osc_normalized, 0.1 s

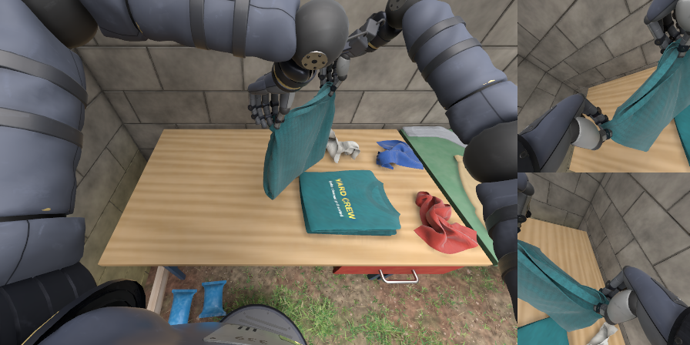R 690 -23 1227, 0 1 -100, 49 87 1, 2, tips 17 33 125, 23 51 126, 4 49 126, -13 47 122, -28 49 109. L 508 86 1227, 0 0 -100, -73 -68 0, 1, tips 15 -36 125, 21 -53 126, 7 -52 127, -13 -47 121, -27 -49 109. Base. Head 15 50. Camera 125 21 1502, 62 17 -77, 26 -97 0

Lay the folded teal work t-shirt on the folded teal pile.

[0.000, 0.000, 0.000, 0.000, 0.000, 0.000, 1.00, 0.000, 0.000, 0.000, 0.000, 0.000, 0.000, 0.000, 0.000, 0.000, 0.000, 0.000, 0.000, 0.000, 0.000, 0.000, 0.002, -0.003, 0.001, 0.000, 0.000, 0.000, 1.00, 0.000, 0.000, 0.000, 0.000, 0.000, 0.000, 0.000, 0.000, 0.000, 0.000, 0.000, 0.000, 0.000, 0.000, 0.000, 0.008, 0.000, -0.088, 0.000, 0.000]
